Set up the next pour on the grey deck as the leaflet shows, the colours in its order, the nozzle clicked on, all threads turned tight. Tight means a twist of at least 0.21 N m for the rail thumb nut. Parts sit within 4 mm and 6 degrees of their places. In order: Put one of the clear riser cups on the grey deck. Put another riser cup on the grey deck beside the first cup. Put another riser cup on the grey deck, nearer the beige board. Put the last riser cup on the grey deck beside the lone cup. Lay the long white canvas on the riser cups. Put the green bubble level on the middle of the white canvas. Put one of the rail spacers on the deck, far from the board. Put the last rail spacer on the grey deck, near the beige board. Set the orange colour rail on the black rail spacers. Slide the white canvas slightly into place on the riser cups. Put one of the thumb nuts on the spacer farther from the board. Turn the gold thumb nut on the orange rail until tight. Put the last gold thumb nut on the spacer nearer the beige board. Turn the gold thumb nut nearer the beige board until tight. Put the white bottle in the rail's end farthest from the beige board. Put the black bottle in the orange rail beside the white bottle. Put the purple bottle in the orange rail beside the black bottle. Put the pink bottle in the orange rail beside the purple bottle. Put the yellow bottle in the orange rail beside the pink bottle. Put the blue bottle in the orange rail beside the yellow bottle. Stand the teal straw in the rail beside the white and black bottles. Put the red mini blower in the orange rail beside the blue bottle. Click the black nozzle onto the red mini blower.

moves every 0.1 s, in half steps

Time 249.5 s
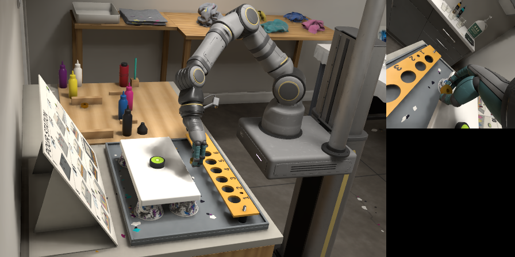C526 R520656514500600500525500403021t513521604i517554605m503554605e546583604

R585506428499446498500
R585506428500446500500
R586506429500446500500
R586506429500446500500
R585506432498446501500t500512497i500492498
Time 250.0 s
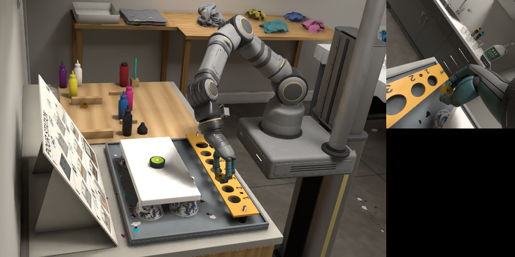C526 R537657500500600501558500418021t513521604i517554605m503554605e541590591

R583508433498448501500t499511497i500493498
R574516443498456501500t500512497i500492498m501496499
R560524455500464500500t500513497i499491498
R538522472t501514496i499490497
R518514486499488498500m500495498
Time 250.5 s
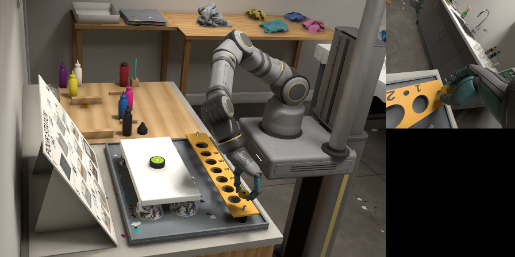C526 R551661489500600500579500439021t513521604i517554606m504555606e541597578

hold
Ri500491497
hold
hold
hold
hold
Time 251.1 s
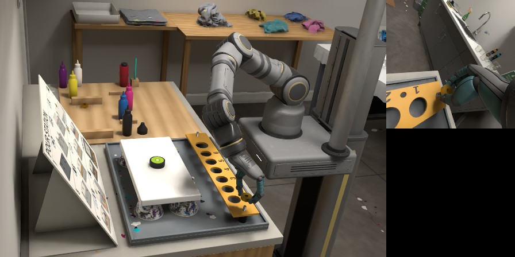C526 R552661488501600500580500440020t513521604i518554605m504554605e541598577

hold
R499496503
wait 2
R498502501
R498508501
R498514501
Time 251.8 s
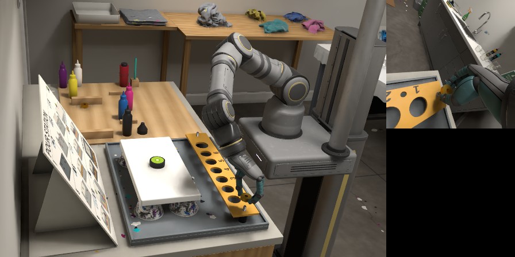C526 R551662488501600500580500440020t513521604i518554605m504554605e541598577

R501518502
R501520502
R501522502
R499520503
R499518503
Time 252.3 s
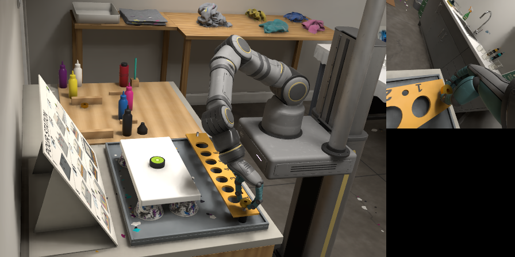C526 R552666488501600500580499440020t513521604i518554605m504554605e540600576

R499514503
R499510503
R498506501
hold
hold
hold
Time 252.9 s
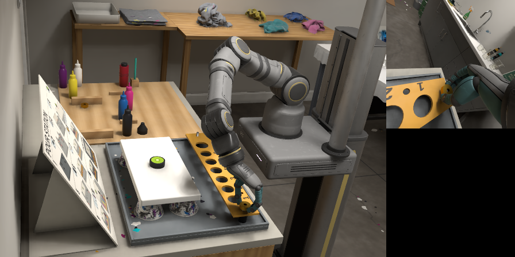C526 R552668488501600500580499440022t513521604i518555606m504555606e540601576

Rt500507499i499495499m500497499
Rt499500500i500499500m500499500
R499500503t500499500i500501500m500501500
Rt500499500i500501500m500502500
Rt500498500i500502500m500503500
Rt500497500i500503500m500503500
Rt500492500i500511499m500509500
Rt500487500i500515499m500513499
Rt500485500i500516499m500516499
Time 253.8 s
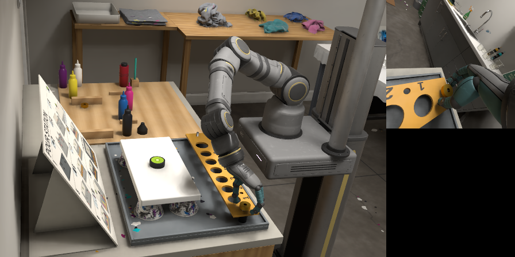C526 R552668488501600500580500440046t512510604i518569605m504568605e539601576

Rt500490500i500510500m500511500
hold
hold
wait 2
R507500495
R519502484
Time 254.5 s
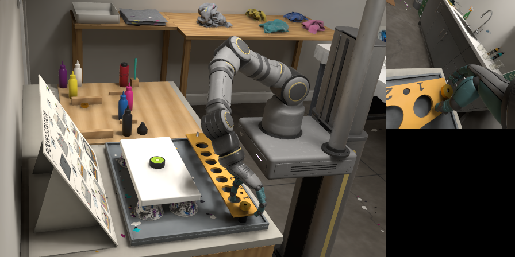C526 R552668487501600500580500440061t512502604i518576605m504576606e540601576

R532504479
R538504487
R537502496
R535500501
R534498493t501504501
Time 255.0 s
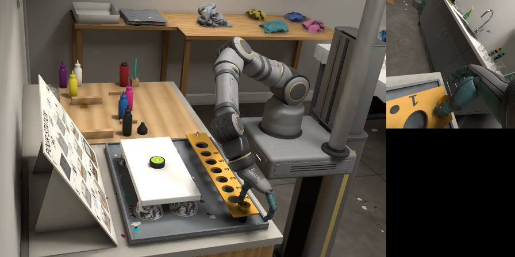C526 R558669485500600500580500440066t512497604i518576605m504576606e541600574

R530498484t502506501
R522498474t500509501
R509498468t498511501
R496498467t495512501
R482498471t492509500
